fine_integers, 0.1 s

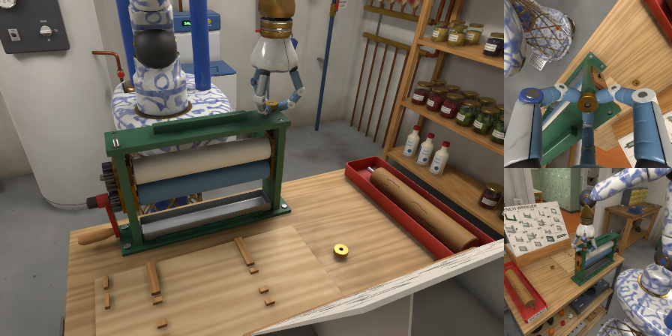R 398 173 238, 0 -1 -100, 99 17 0, 23, tips 0 -20 132, 16 11 131, -16 9 131. Base. Camera 987 -125 519, -77 34 -54, 39 92 2
39751,17310,23770,20209,24034,-104,2256,0,-1988,13160,1586,1059,13145,-1634,948,13145,0,0,0

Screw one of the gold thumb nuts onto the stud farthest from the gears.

39684,17430,23946,25051,18837,-38,787,0,-523,12194,-304,-114,11660,275,-185,11535,-3,-11,2
